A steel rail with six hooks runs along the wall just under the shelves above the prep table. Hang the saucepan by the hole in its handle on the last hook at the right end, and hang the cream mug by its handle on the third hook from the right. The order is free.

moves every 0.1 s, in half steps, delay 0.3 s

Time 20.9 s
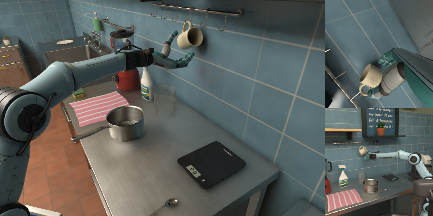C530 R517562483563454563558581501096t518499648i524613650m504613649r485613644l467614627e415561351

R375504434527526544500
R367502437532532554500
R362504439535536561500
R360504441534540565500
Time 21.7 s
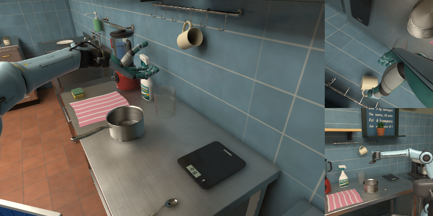C530 R480567460589472536525596513096t518499648i525613650m504613649r485613644l467614627e401555333

R369536450522546567500
R373544450520546569500
R381554453516546570500
R388564458513548572500
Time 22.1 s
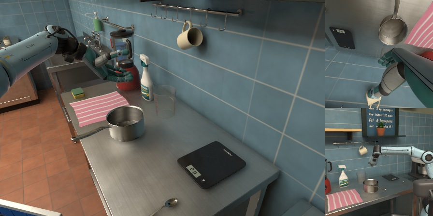C530 R459572450599503512494596527096t518499648i524613650m504613649r485613644l467614627e399554331

R397578465509548574500
R407590468507548575500
R421600474503548577500
R436608478498546578500
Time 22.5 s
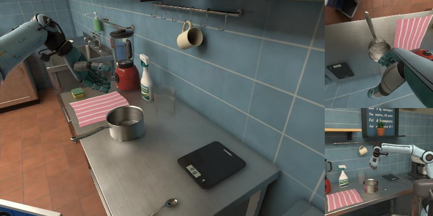C530 R439582441592539490468586541096t518499648i525613650m504613649r485613644l467614627e398554332

R451614486494544580500
R465614490492540578500
R476614495491536571500
R484606498491530559500
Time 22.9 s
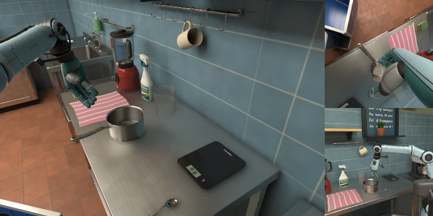C530 R424599435563572471449567554096t518499648i525613650m504613649r485613644l467614627e399554332

R492586501493520543500
R496564501497512528500
R498538502
hold
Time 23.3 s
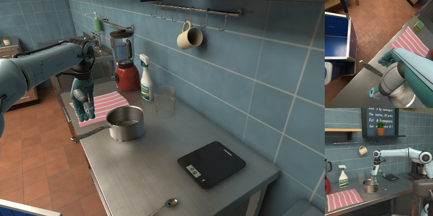C530 R417618433525587458438548562096t518499648i525613650m504613649r485613644l467614627e402556335

R500506500
hold
hold
hold
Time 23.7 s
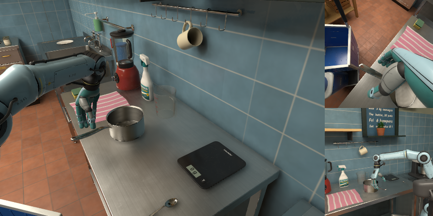C530 R416626433512589455436541565096t518499648i525613650m504613649r485613644l467614627e404557337

Rt506503501i501503499m500501500
Rt538525500i502519494m500512500r500505500l500501500
Rt564557484i504536485m500532497r499518497l497506497
Rt558584461i505543475m501547488r496541486l492518489
Rt516591446i505535474m501547478r495547477l488527481
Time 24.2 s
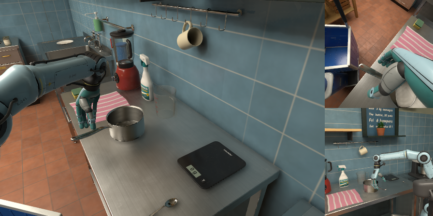C530 R416626433511589456436541565096t518499648i525613650m504613649r485613644l467614627e404557337

Rt482569455i503521482m501534477r496529482l489524480
Rt482533477i501509491m500516487r498512490
Rt492508494i500499501m500504496l497507492
Rt501499501i499478514m500488509r500497502l499503496
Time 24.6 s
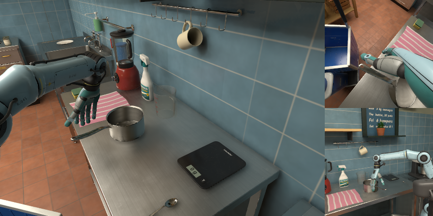C530 R416626433511589456436541565057t592588611i530662624m505664637r481656631l460630618e404557337

Rt503496504i497452515m500460518r502476513l501491506
Rt503495505i497441504m500437511r504449513l505467513
Rt501496504i498455492m500446498r504440501l507449505
Rt502496503i499479493m500468493r502457491l506455493
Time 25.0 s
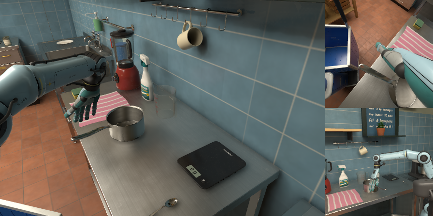C530 R416626433512589456436541565031t574620589i531662625m505676628r480666622l453643605e404557337

Rt501498501i500493496r501480491
Ri500497498m500493496
Rl501498498
R500506500l501499499
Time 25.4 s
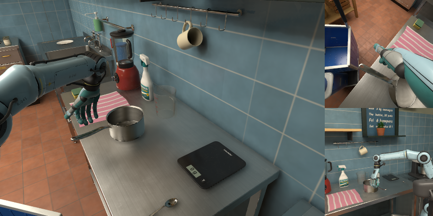C530 R416626433512589456436541565000t576615594i528598627m505607636r484600629l461590614e404557337

R500516500
R500536498
R500558498
R503574494
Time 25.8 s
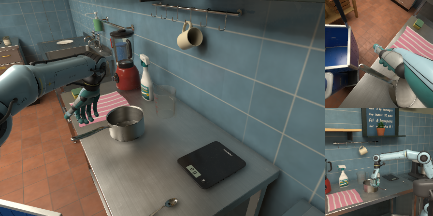C530 R416627433512589456436541565000t577614595i528596625m505600632r484594625l462582608e404557337

R505582493
R512572483
R519554474
R528532465
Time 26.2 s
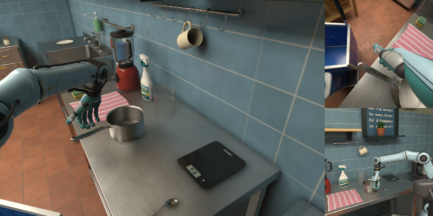C530 R416635433512589455436541565000t577614595i528596625m505600632r484594625l463582608e404557338

R533516462
R532506466
R525502473
R516500482
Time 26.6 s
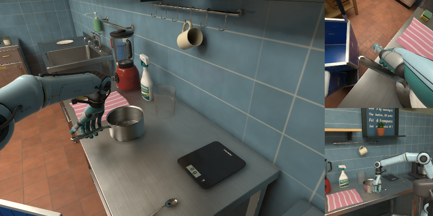C530 R419644429511589455436541565000t577614595i528596625m505600632r484594625l463582608e405558336

hold
hold
hold
hold
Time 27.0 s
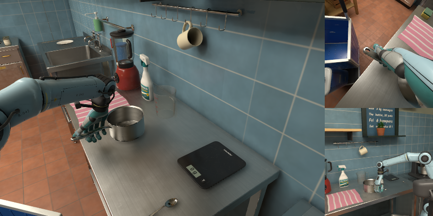C530 R423645425511589456436541565000t577614595i528596625m505600632r484594625l463582608e405558333

Ri500494497m500493498r500493498l500495498
Ri499485492m500483491r501483491l502487492
Ri499485491m500483491r501484491l502488492
Ri499487490m501485489r501486489l501490491
Ri500489489m501487488r500489488l499503503
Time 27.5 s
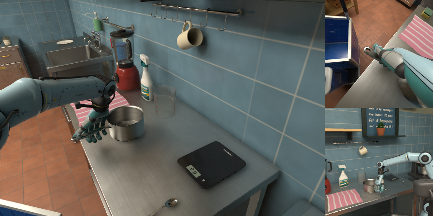C530 R424645424511589456436541565000t577614595i528594624m505598631r484592625l463580608e404557333

Ri500490488m500489487r500490487
Ri500500501m500491487r500492487
R500498500m500492486r500493487
Rm500492486r500493486
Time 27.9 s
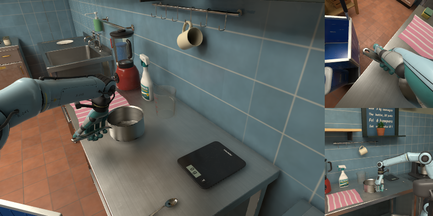C530 R424645424512589456436541565000t577614595i527575611m506576616r486571610l464568599e404557333

Rm500495492r500493486
Ri500498498m501500500r501500500l501497498
Rt498501500m500500499r501500500
Rt496502500i500498497m500500499l500497498
